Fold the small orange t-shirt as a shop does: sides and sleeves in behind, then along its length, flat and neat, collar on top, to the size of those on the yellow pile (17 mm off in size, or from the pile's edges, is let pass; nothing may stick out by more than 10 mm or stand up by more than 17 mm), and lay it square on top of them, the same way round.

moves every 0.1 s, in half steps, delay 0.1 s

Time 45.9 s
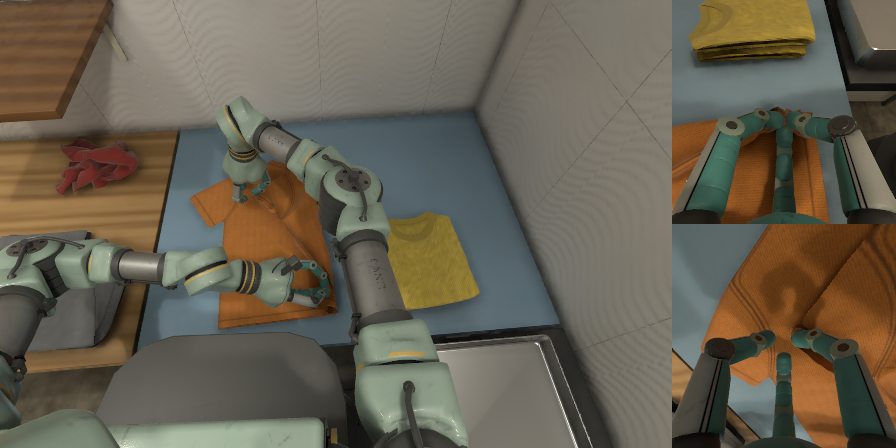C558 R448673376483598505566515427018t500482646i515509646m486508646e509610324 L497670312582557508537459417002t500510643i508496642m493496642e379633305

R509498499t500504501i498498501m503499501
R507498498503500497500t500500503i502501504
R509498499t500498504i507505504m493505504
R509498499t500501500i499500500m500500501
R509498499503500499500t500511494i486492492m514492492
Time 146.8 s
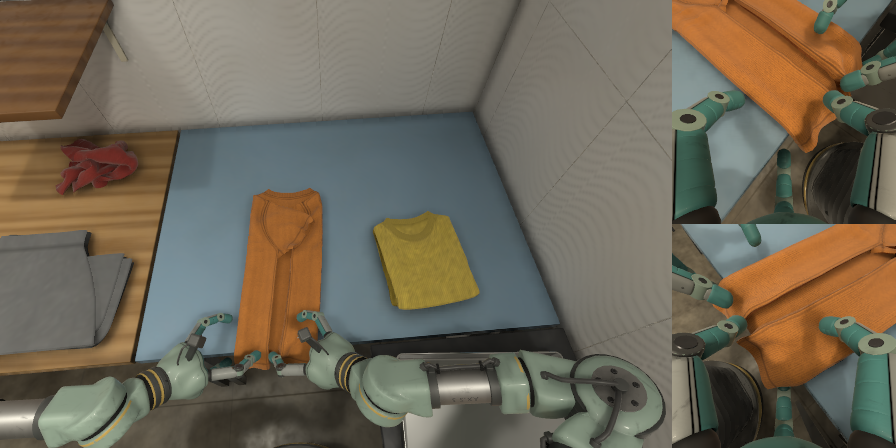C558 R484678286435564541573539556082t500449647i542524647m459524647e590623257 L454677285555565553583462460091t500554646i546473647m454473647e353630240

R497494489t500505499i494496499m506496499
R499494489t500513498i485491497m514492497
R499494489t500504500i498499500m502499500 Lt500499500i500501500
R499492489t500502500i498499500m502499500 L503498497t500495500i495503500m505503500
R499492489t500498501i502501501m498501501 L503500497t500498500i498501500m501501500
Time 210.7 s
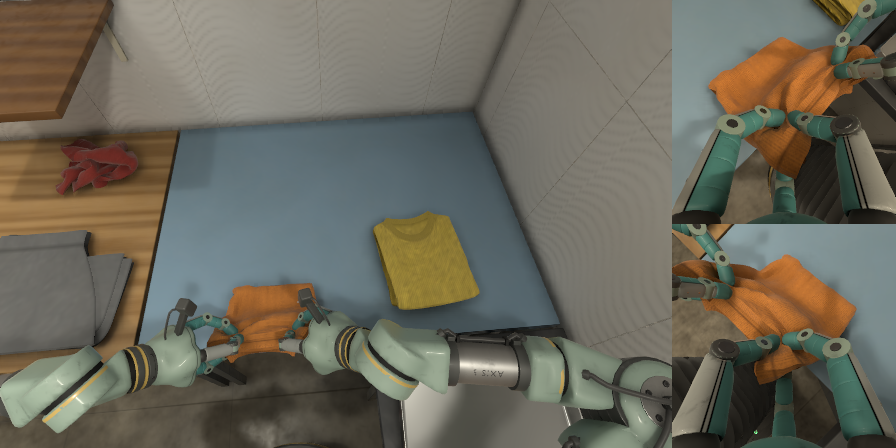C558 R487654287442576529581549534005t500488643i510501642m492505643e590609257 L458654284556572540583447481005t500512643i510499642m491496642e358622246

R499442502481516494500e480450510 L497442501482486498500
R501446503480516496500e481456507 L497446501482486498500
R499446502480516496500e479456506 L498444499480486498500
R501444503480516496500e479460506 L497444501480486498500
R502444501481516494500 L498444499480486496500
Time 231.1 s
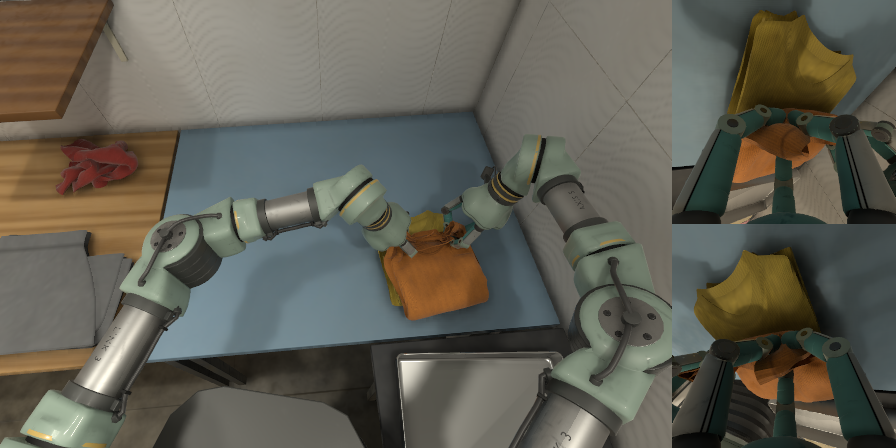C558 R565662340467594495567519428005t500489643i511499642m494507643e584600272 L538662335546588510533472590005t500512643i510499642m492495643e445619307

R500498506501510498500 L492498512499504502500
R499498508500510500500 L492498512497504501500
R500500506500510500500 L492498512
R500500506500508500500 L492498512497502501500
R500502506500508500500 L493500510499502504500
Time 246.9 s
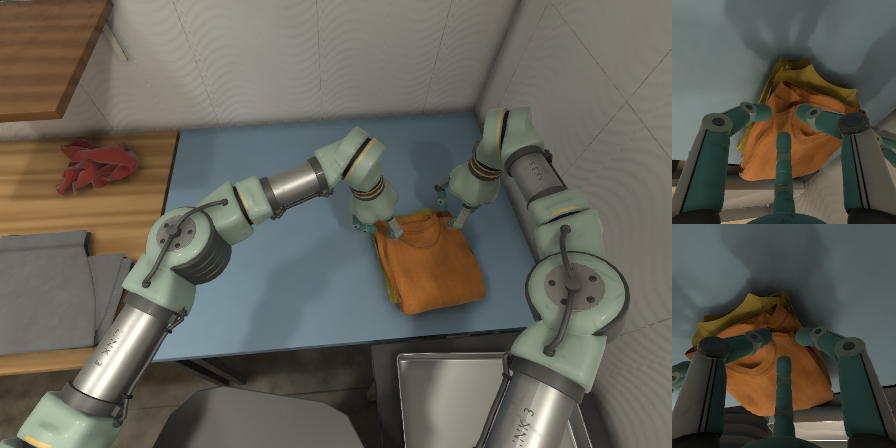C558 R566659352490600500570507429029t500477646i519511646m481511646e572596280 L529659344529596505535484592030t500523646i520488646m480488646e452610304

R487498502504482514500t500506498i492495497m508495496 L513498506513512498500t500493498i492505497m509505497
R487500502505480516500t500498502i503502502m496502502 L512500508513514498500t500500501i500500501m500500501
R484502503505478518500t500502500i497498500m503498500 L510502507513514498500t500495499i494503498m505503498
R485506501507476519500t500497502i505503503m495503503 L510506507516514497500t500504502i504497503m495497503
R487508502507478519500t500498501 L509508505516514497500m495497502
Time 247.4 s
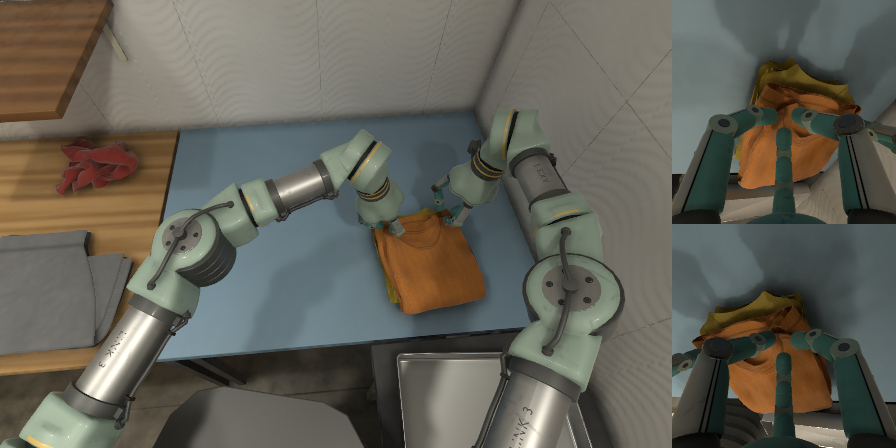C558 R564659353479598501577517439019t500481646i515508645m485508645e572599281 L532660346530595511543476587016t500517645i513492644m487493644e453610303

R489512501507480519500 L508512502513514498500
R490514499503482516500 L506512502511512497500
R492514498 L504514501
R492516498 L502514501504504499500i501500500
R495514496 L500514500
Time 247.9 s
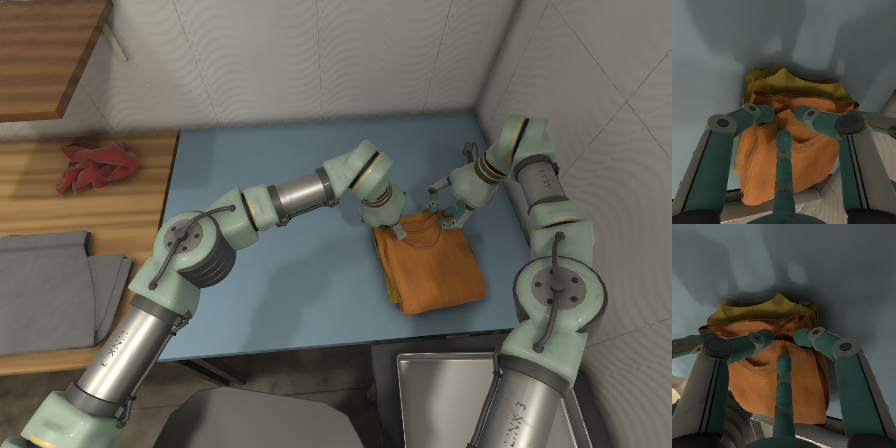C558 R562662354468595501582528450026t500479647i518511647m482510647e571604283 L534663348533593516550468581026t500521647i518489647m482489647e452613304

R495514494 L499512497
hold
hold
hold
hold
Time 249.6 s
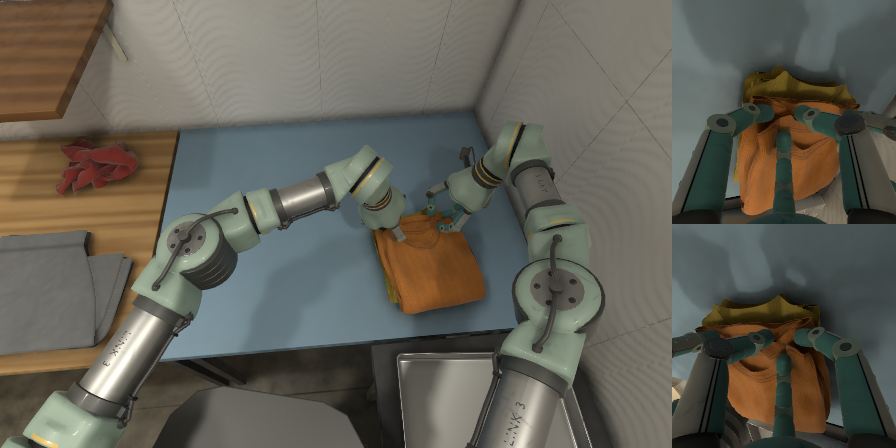C558 R561665354468595501582528450026t500479647i518510647m482510647e572605282 L534665348533593516550468580026t500521647i518490647m482489647e453614304

R497500489t500503500i497498500m503499500 L501500492t500496500i497502500m503502500
R497498489t500506497i491495496m508495496 L501498490t500493497i491505496m509505496
R497496489t500516492i480489488m519489488 Lt500483491i479512487m520512487
R497494489t500526485i469483476m530482476 L499494491t500473483i468518474m531518474
R498494487t500522486i474485477m527485478 L499492491i473515477m526515478
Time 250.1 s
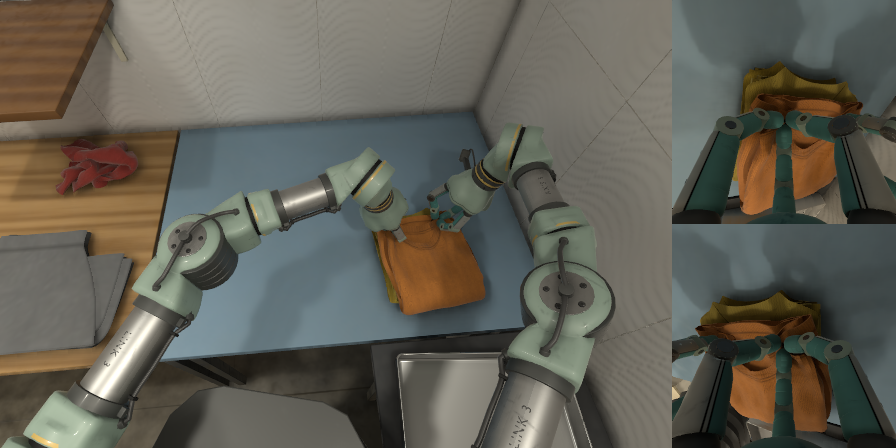C558 R561665352468595501582528450000t500491642i506502641m492504641e574604281 L535665347533593516550468580000t500508642i508496642m493498641e453614304

R496492486t500520487i475487479 L499492489m525512480
R495490488i477490481 L501490490
R497488491m526485478 L501490492
R498488493 L500488494t500481487
R498490493t500520487m526484477 L497490495
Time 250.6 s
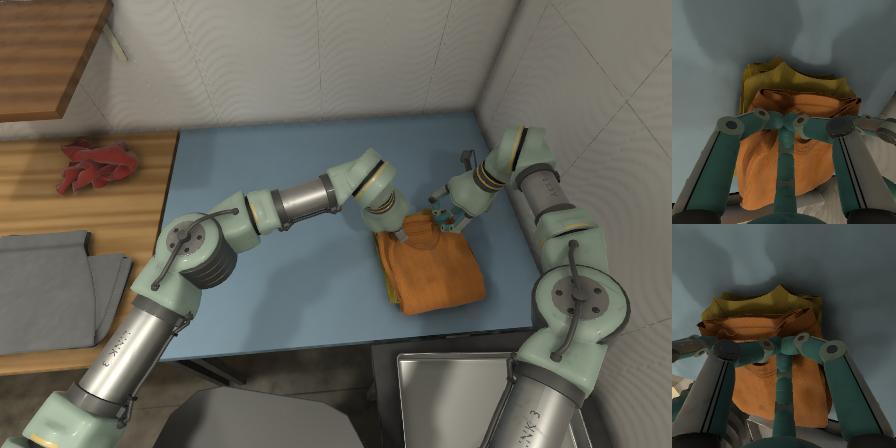C558 R561664351468595501582528450000t500492642i505500640m493505642e576603279 L535664346533593517550468580000t500508642i508496642m493499641e453613304

R497492495 L497490497
R497492495 L497492497
Rm527484477
Ri476489480
hold
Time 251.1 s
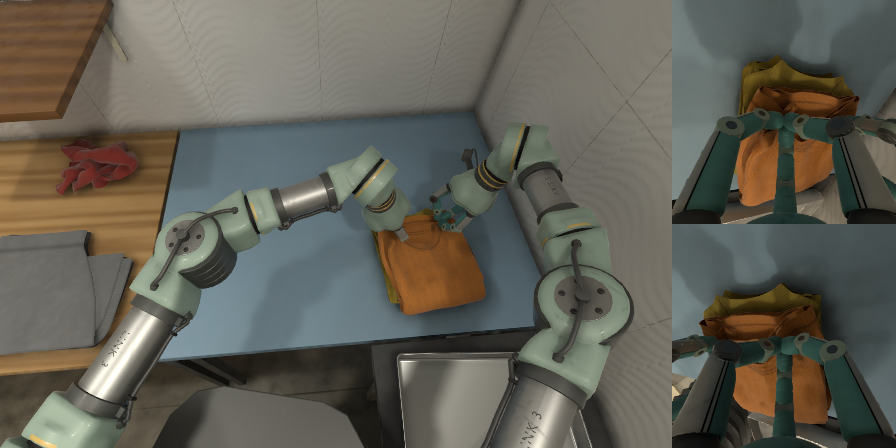C558 R562663351468595501582528450000t500492643i505500641m494505643e576602279 L535663345533593516550468580000t500508642i508496642m493499641e453612304

Rt500521486m527484476
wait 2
R496494499i475488479 L496494499
R496492501 L496492501
R496488505 L494488505
R496486505 L494486506
R496484507 L493484508
R496484505m527483475 L493484508
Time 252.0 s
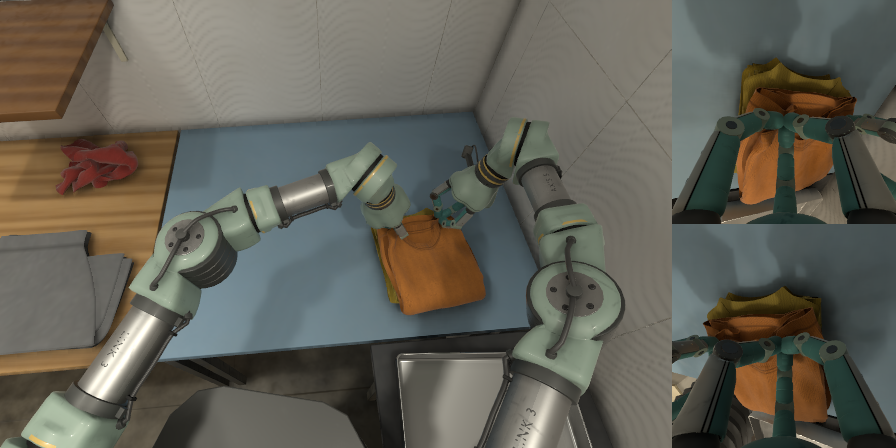C558 R561661352468595500582528450000t500492643i505500641m494505643e574602281 L535661347533593516550468580000t500508642i508496642m493499641e453611303

R496486505 L494486506
R497488503 L494488505
hold
L496494499
R497496495
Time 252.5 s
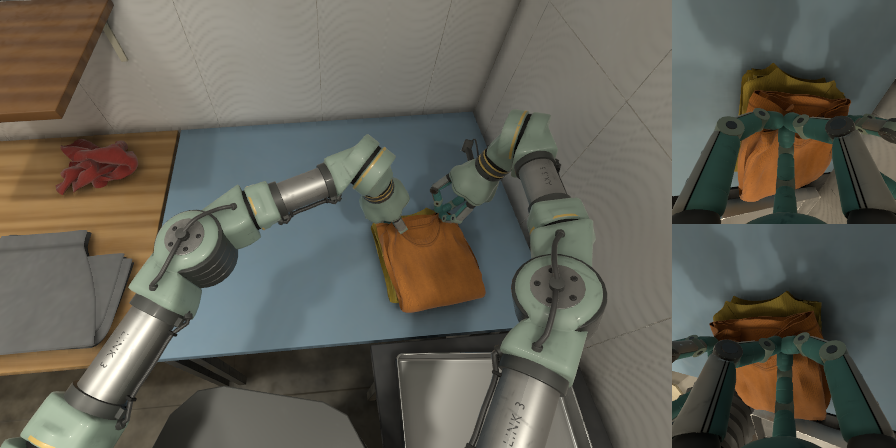C558 R561659354468595500582528450000t500492643i505500641m494505643e571602283 L534659348533593516550468580000t500508642i508496642m493499641e454610303

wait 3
L494502498
L490506497
L486512498
L486514498e492522504
L485514500
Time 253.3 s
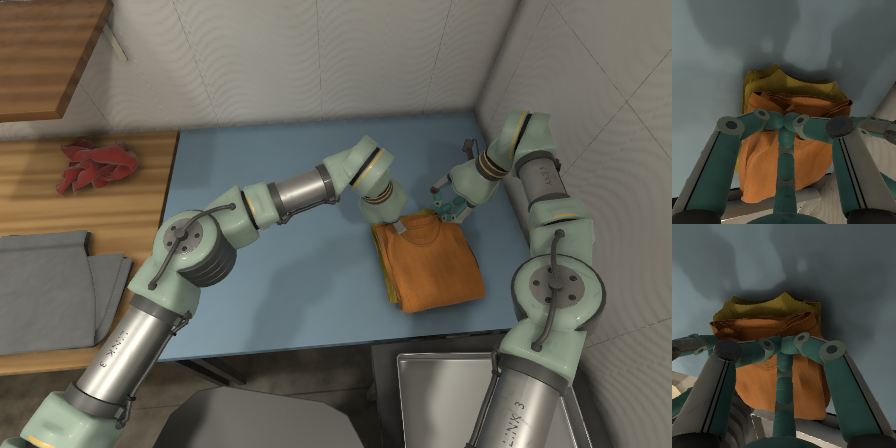C558 R561659354468595501582528450000t500492643i505500641m497503641e571602283 L533661348533593516550468580000t500508642i508496642m493499641e452611304

Rt500521486m523486478 L488510498
L490504499t500489493i482510487m517506489
Lt500505501i499500499m500497501
Rm524486478 Lt500516504i512493504m487489505
Rt500522485 L497498497t500518505i515491505m484487506
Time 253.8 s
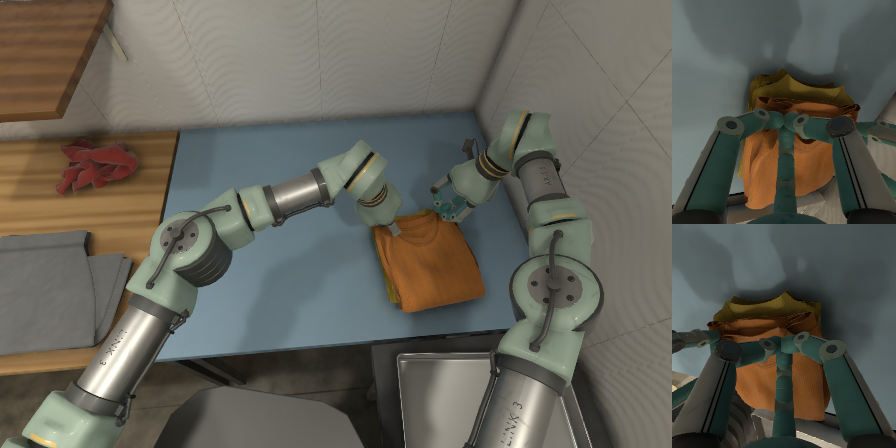C558 R561659354468595501582528450000t500492643i506499641m496503641e570603283 L532663349533593517550468580002t500510642i508496642m492499641e450613305

Rt500498504i503505506m496502506 Li515491504m485489505
Rm496502505 Lt500505501i507496502m493495502
Rt500500503i501504505m498500504 Lm498499501
Rt500504500i497501501m503498500 Li499500500
Rt500506500i495498500m504497500
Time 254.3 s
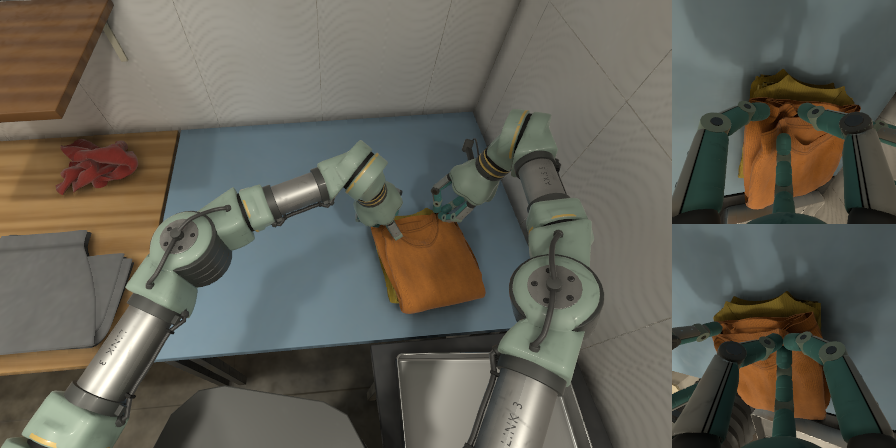C558 R561659354468595501582528450002t500490647i508504647m493504647e570603283 L532663348533593517550468580035t500525647i522487647m478487647e450613305

Rt500509495i489494493m511494493
Rt500516491i481489487m519489487
Rt500512494i485492491m514491491e494498506 L497496497t500503500i503499500m497498500
R495496494499504497500t500503497i494497495m506496495 L493492496t500510500i509495500m492495500
R494492492495510494500t500486500i511506500m489506500 L488486492502502501500t500509500
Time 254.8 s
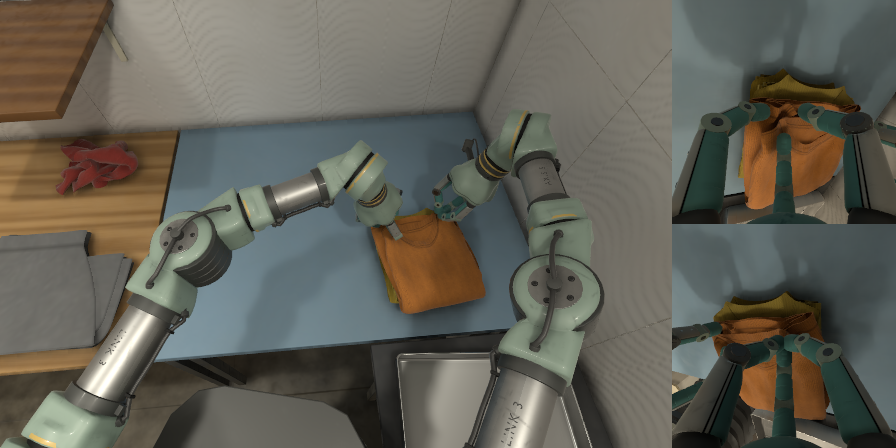C558 R561659354468595501582528450000t500493647i506503647m494504647e571601283 L532662348533593516550468580041t500529647i524486647m475486647e450612305

R492492491494514492500t500474500i523513500m477513500 L482482490504504501500
R492490491493518489500t500478500i524514501m476514501 L481476488506504502500
R490488491491520489500t500483500 L479472487506506502500
R488488490490522486500i507505500 L475470486506506502500
R487488489490524486500t500496500i502502500 L471470485506506502500
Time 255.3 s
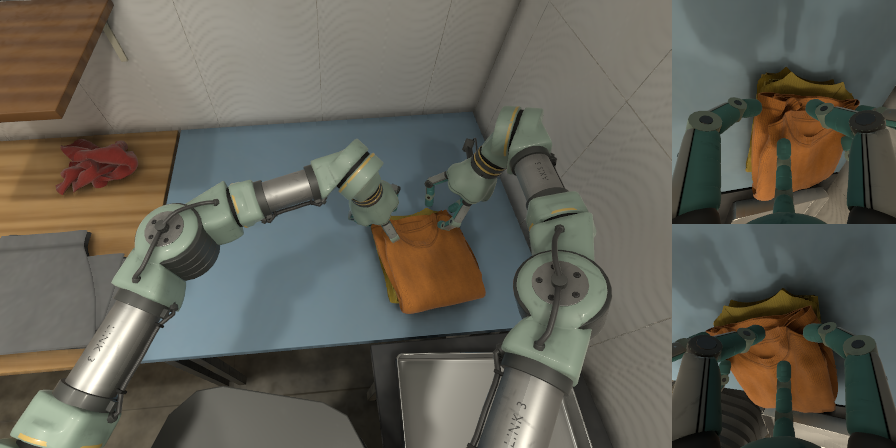C558 R561658353475597499577519439052t500466647i530517647m470517647e570598283 L528658347532593518553466578054t500535646i531482647m470482647e445609306

R487490489490524486500 L468470481506506502500
R485490489488526486500 L465472478505506504500
R485490489488528484500 L464472476505506504500
R483490488488528484500 L462472475507506504500
R481492488486530483500 L460472473508508502500
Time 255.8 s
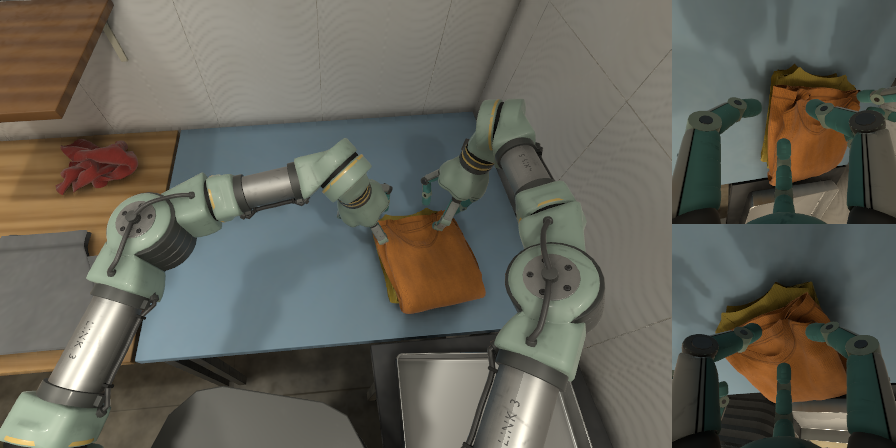C558 R558656352485599495565506424054t500465646i530517647m469518647e566595283 L522653343531593521557464574054t500535646i531482647m470482647e437605308

R479494487486530483500 L457474470508508502500
R478496489486530483500 L455476469508508502500
R476496488486530483500e463512518 L451478468507506504500
R476498488486530483500 L452480466505506504500
R475500488486530483500 L453482464505508504500
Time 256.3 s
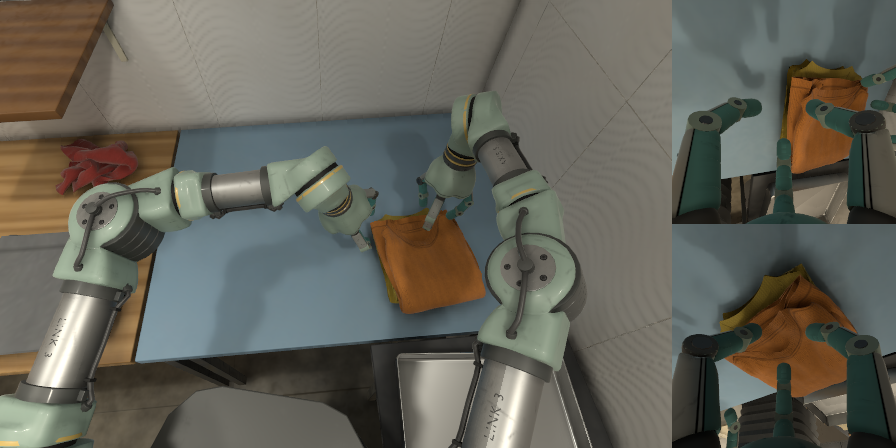C558 R555656350495599487547491412054t500465646i530517647m469518647e560594286 L513649337530592525562461569054t500535646i531482647m470482647e426601309

R475500488486528483500 L451484463506508502500
R473502487488528484500e457520522 L451486463508508502500
R473502487488526484500 L451488463508506502500
R473504487490526486500 L453490464505506504500
R475502488490524486500 L453492464505506504500
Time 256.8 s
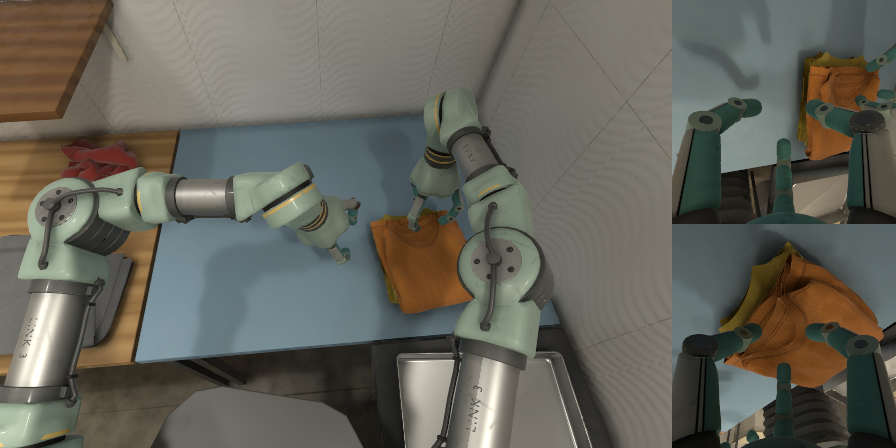C558 R550657348503598479528479406054t500465646i530517647m469518647e553597289 L503646330530591528566459564054t500535646i531482647m470482647e416598308

R475502488492518491500 L456494467503506503500
R477504486494510494500 L458496468503504503500
R479504487497504497500 L463496471504504501500
R483504488 L467496473504504501500
R487502489 L477496480
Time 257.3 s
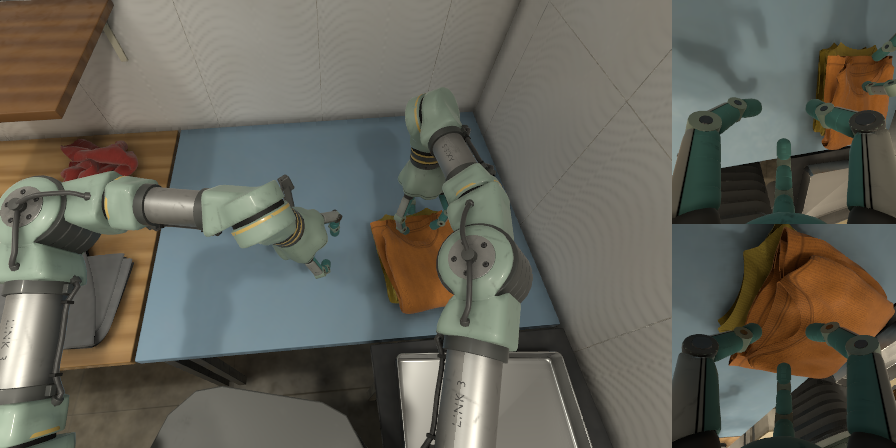C558 R546658346505596474519474405054t500465646i530517647m469518647e549597291 L495646324529591529568459560054t500535646i531482647m470482647e408596307

hold
hold
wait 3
L501498498
R502498494
hold
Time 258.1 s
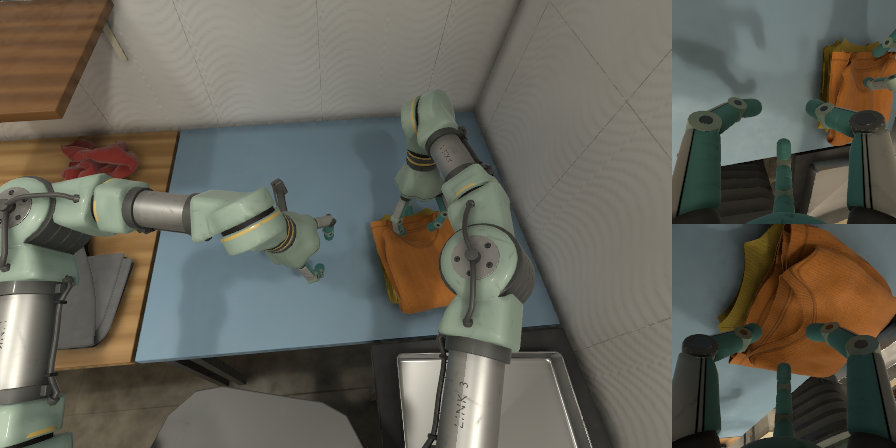C558 R545658346505597474519474405054t500465646i530517647m469518647e550597290 L493646323529591530569459560054t500535646i531482647m470482647e406596307

hold
R499498496
hold
hold
R499502496
R500508494
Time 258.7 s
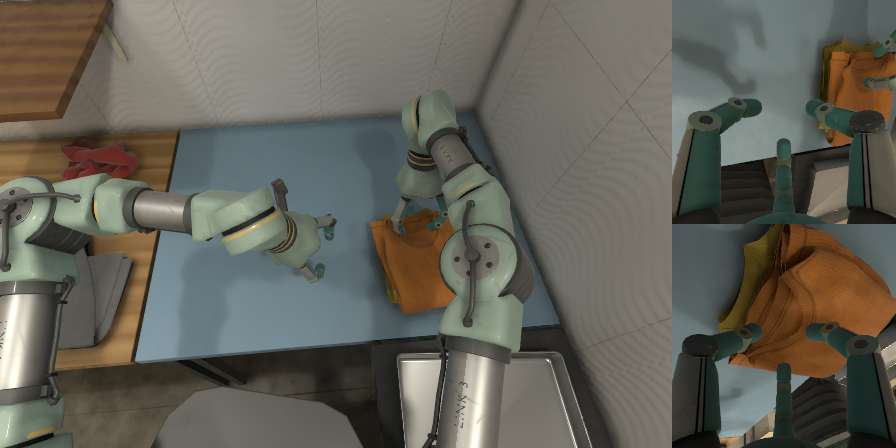C558 R545658346505597474519474405054t500465646i530517647m469518647e550597290 L494646323529591530569459560054t500535646i531482647m470482647e406596307

R500514494
R502518494
R502520494
R502520494
R502518494
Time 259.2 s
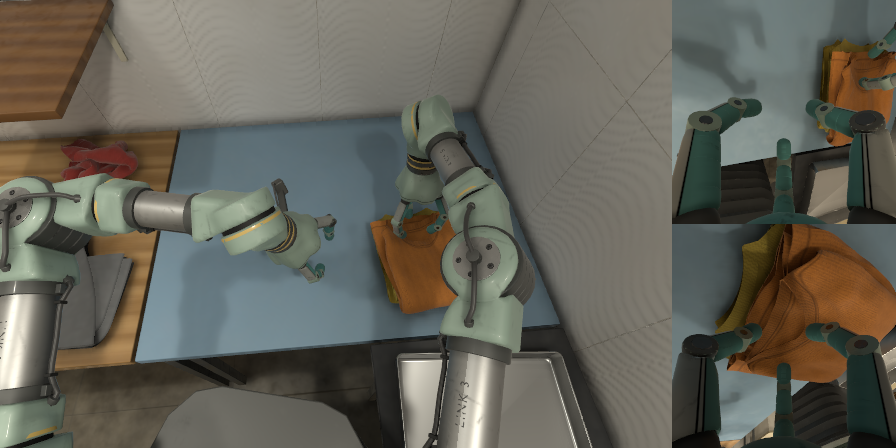C558 R545662346505596474519474405054t500465646i530517647m469518647e551599291 L494646323529591530569459560054t500535646i531482647m470482647e406596307

R501514496
R499508496
R499504496
hold
hold
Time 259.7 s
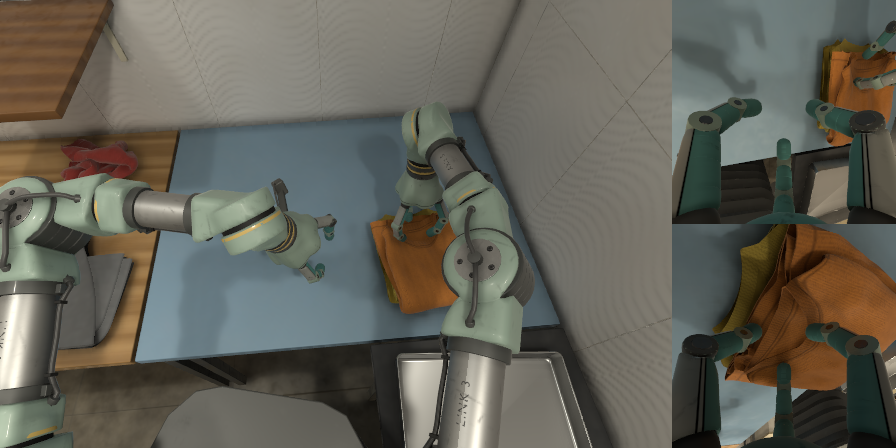C558 R546664346505597474519474405054t500465646i530517647m469518647e551600291 L494646323529591530569459560054t500535646i531482647m470482647e406596307

L501498498
hold
Rt500497500i503501500m498501500
R500498494499500502500
R500500494497500501500
R501502492495502503500i501501500
R501502492495502503500
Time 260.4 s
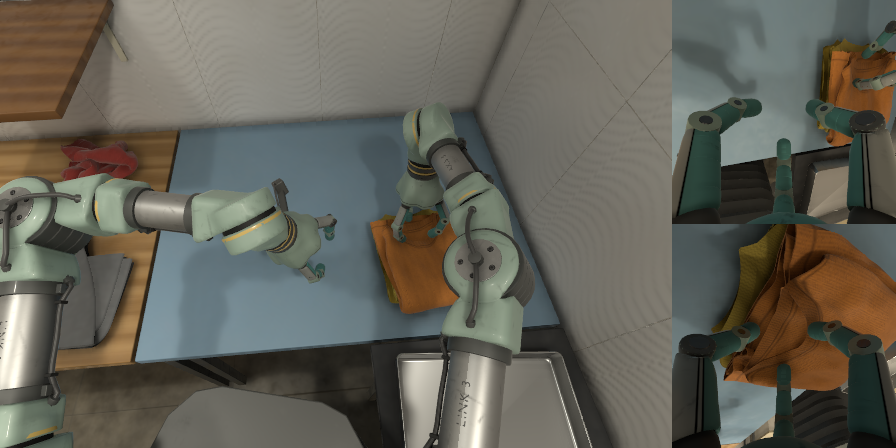C558 R546665346504596473519473406059t500462646i533519647m468519647e551601291 L494646323529591530569459560054t500535646i531482647m470482647e407596307

R501502492494502505500
R501502492495500503500
R501502492495500503500
hold
R500500494497500501500
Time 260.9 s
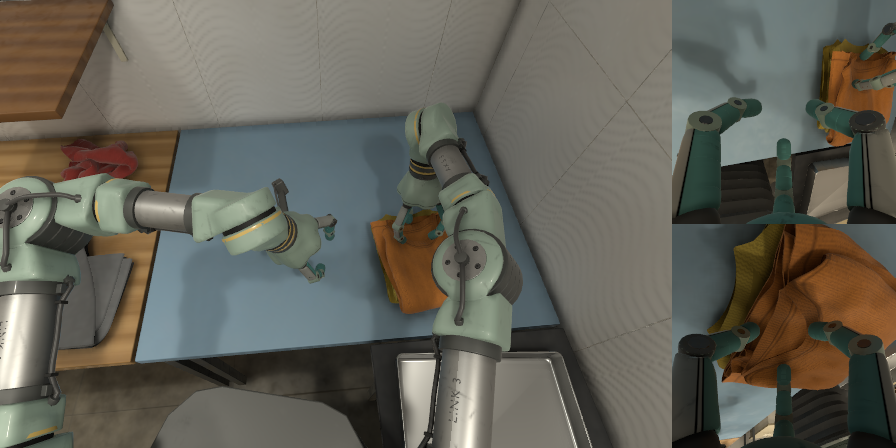C558 R546665345502595470519470407059t500462646i533519647m468519647e548603292 L494646323529591530569459560054t500535646i531482647m470482647e407596307

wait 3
Rt500499501
hold
hold
R499498491
hold
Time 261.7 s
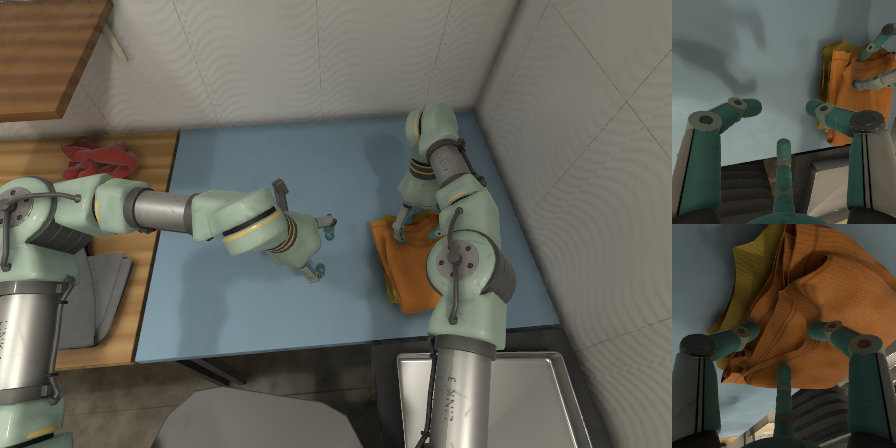C558 R546665345502595469519469407060t500462647i533519647m468519647e548604292 L494646323529591530569459560054t500535646i531482647m470482647e407596307

hold
hold
Rt500500499
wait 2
Rt500501500i499499500m501499500
Rt500503500i496497499m505497499
R497498497t500510498i487492496m514492496
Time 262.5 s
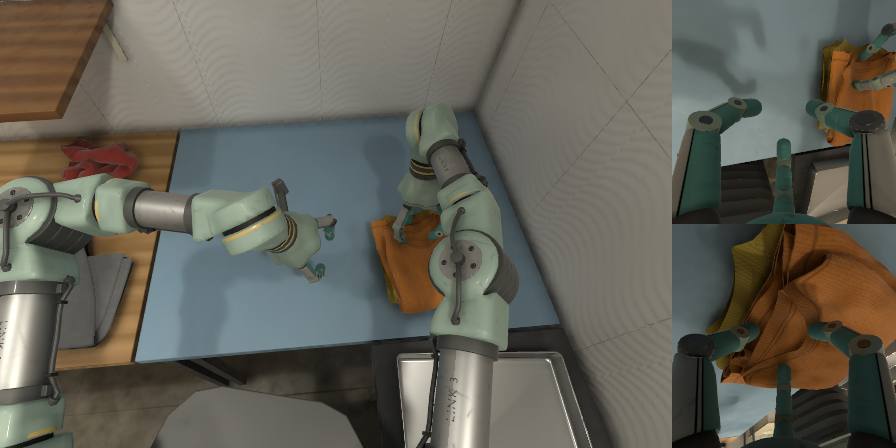C558 R546665345502595469519469407057t500463646i532518647m469518647e548604292 L494646323529591530569459560054t500535646i531482647m470482647e407596307

R496500499t500520494i475486489m525486489
R496500501502500501500t500529488i466481481m533481481
R498500499t500522491i475486486m525486486
R498500499504500501500t500490506i514508509m485509509
R498502499504500499500t500482509i520513512m480514512
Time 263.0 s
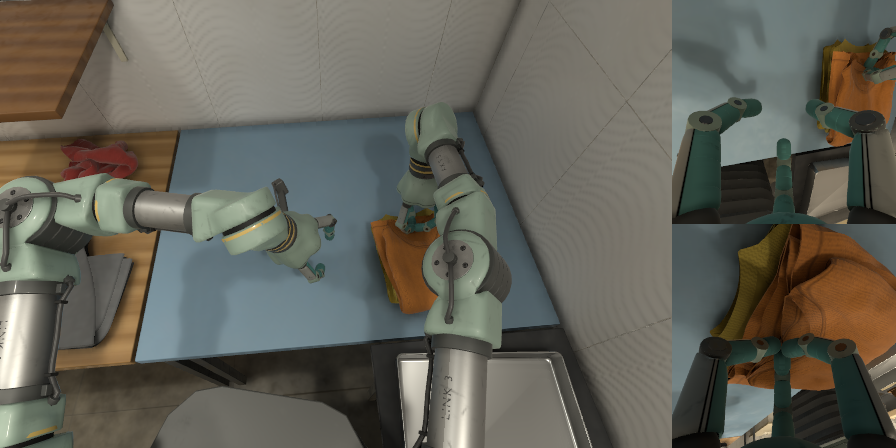C558 R546666346501595470519470406003t500486640i507503637m493502637e546605293 L494646323529591530569459560054t500535646i531482647m470482647e407596307

R496502499506500500500t500485508i518512511m481513511
R496500499506500500500t500497502i507504503m493504503
R496500499506500500500t500481502i498499500m502499500
R498500499507500498500t500469499
R498500499t500480499i495497500m505497500
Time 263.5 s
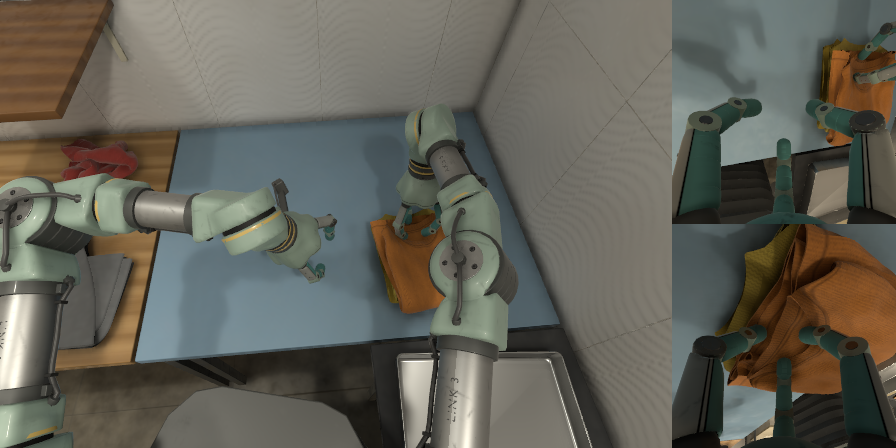C558 R546667348502596474519474405046t500458649i522513647m478513647e549604292 L494646323529591530569459560054t500535646i531482647m470482647e407596307

R498500499505500497500t500501498
R498500499
R496500499t500512500
Rt500512500
Rt500512500
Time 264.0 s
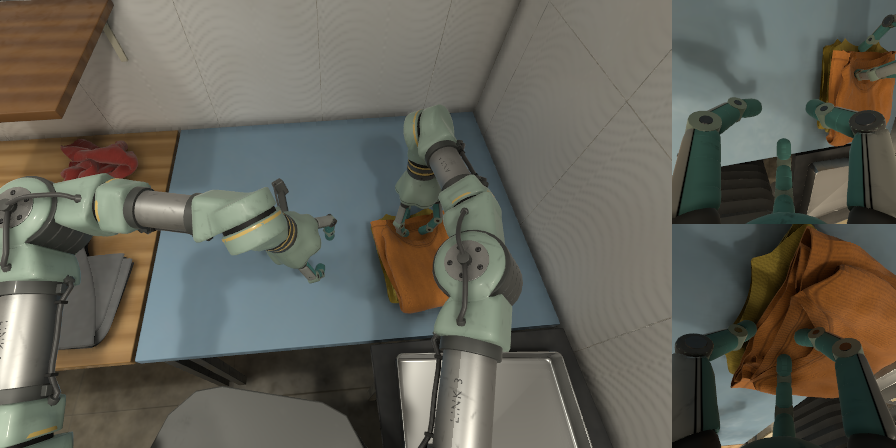C558 R545667349503597476519476405037t500463647i519511647m482511647e549604292 L494646323529591530569459560054t500535646i531482647m470482647e407596307

Rt500513500
Rt500510499i499499499m501499499
Rt500511496i483490492m517490492
Rt500519490i470483481m530483481
Rt500519490i471483480m529483480
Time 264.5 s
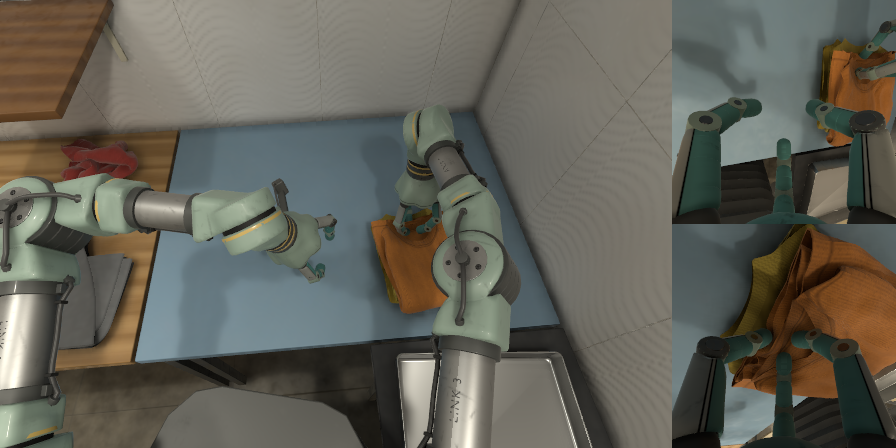C558 R545667349503597476519476405004t500482643i506503641m494503641e549604292 L494646323529591530569459560054t500535646i531482647m470482647e407596307

Rt500511495i483491489m517491489
Rt500507497i486494492m514494492
R499498496503500499500t500502500i494499498m505499498
R499498496506500500500t500494503i509507503m491507503
R499496496512500502500t500490504i517512505m483512505
R500496494520500504500t500490504i518512505m482512505e567488475
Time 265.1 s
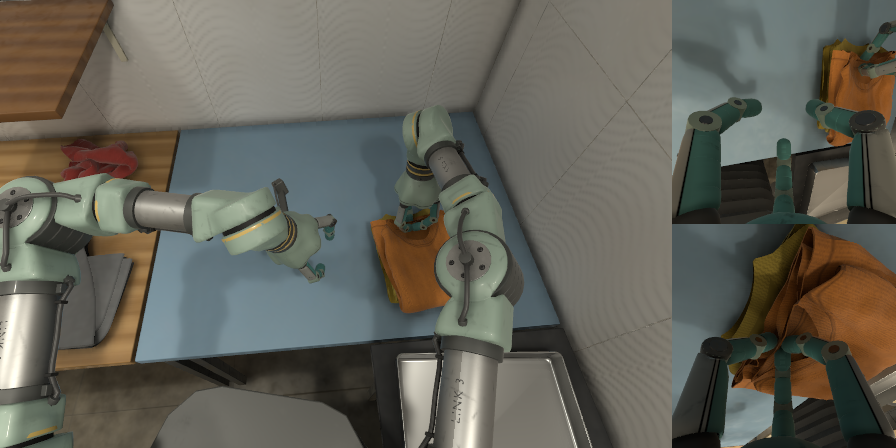C558 R545667349503598478519478404015t500479645i511506644m488506644e552602291 L494646323529591529569459560054t500535646i531482647m470482647e407596307

R501494492528500505500t500494502i512507503m488507503
R501492492534500506500i505503501m495503501
R501490492536500507500m499501500
R499492491536500507500
R499494491532500506500
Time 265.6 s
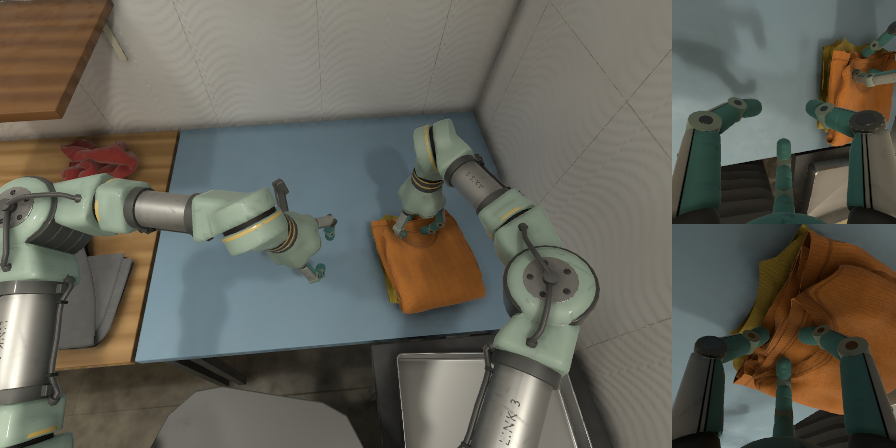C558 R546666348499600500519500402036t500473647i523513647m477513646e571599282 L494646323529591530569459560054t500535646i531482647m470482647e407596307

R498494493527500507500t500501500
R499494496520500504500
R499494496513500504500
hold
hold
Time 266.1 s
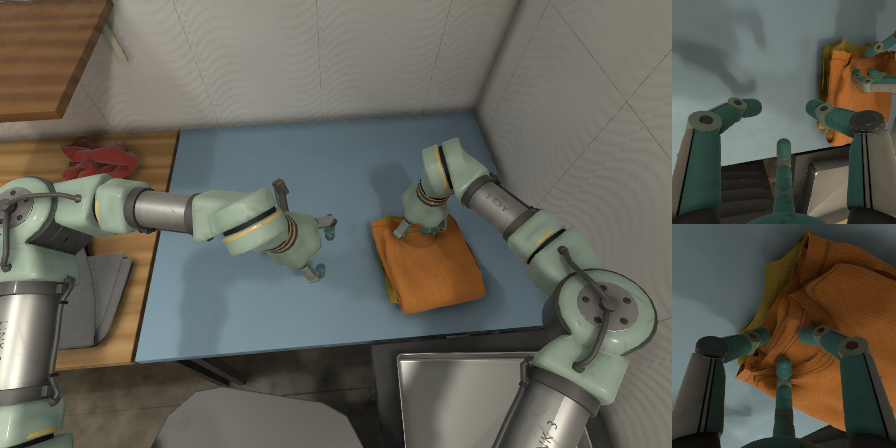C558 R546666348495599514519515403036t500474647i523513647m478513646e579600277 L494646323529591530569459560054t500535646i531482647m470482647e407596307

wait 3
R498498499
R499498502
hold
R497498501
hold
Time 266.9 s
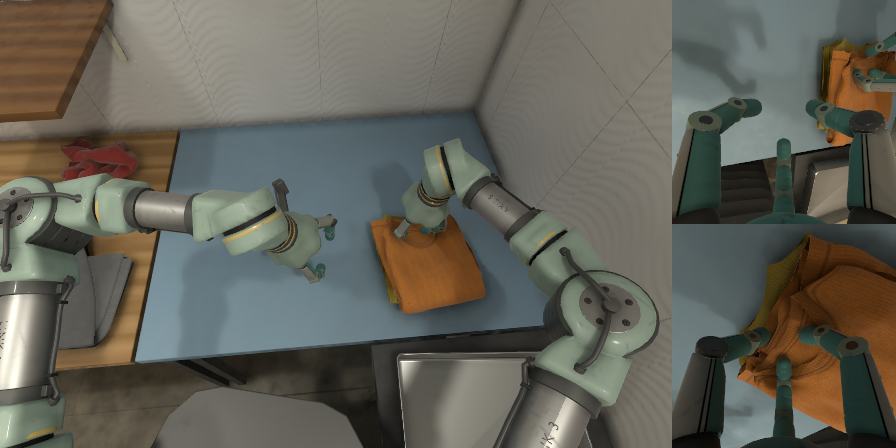C558 R546666349495599514519515403036t500474647i523513647m477513646e579600277 L494646323529591530569459560054t500535646i531482647m470482647e407596307

hold
R499492497497500497500
R500486500492500493500
R503480503485500489500
R506478506477502486500t500497500i502501500m498501500
R513480506471502485500
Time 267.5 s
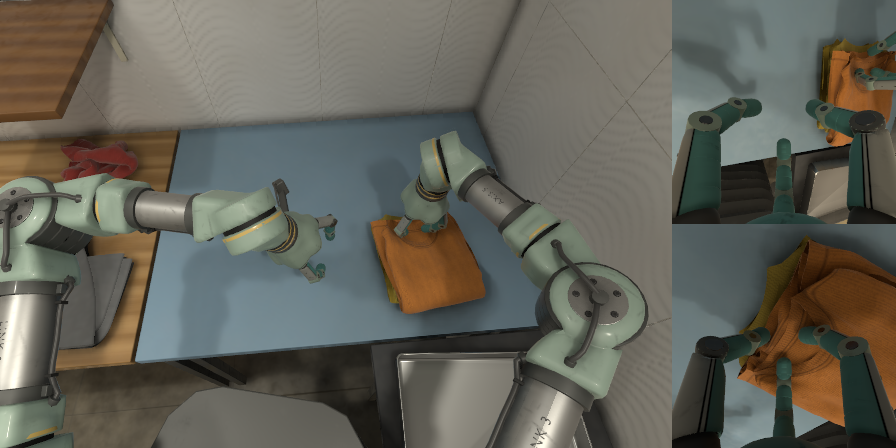C558 R546664349500600507519507402037t500474647i523513647m477513646e574598280 L494646323529591530569459560054t500535646i531482647m470482647e407596307

R519482506467502483500t500496500i503502500m497502500
R523486505467500483500t500496500i503502500m497502500
R526490504467500483500t500496500i503502500m496502500
R525498502472500483500t500496500i504502500m496502500
R521502498476500484500t500497500m496502500
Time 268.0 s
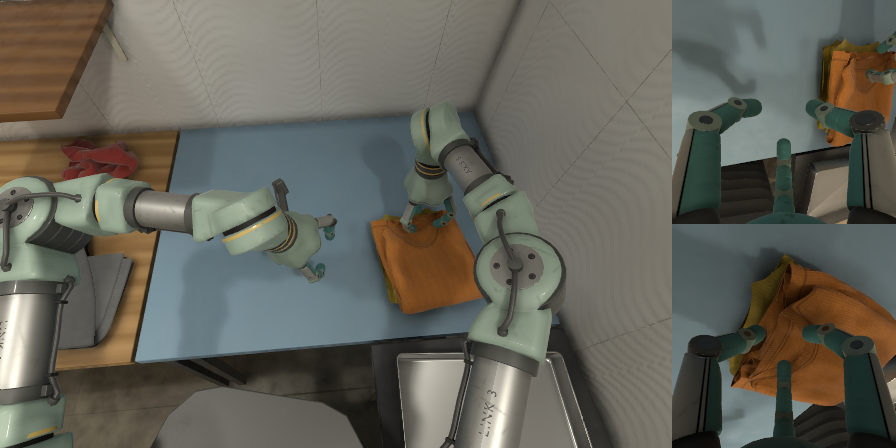C558 R552662350511598484518482403048t500468647i528516647m472516646e555598289 L494646323529591530569459560054t500535646i531482647m470482647e407596307

R516504495483500488500t500496500i504502500m496502500
R511506491488500492500
R507508490
R504508489
hold
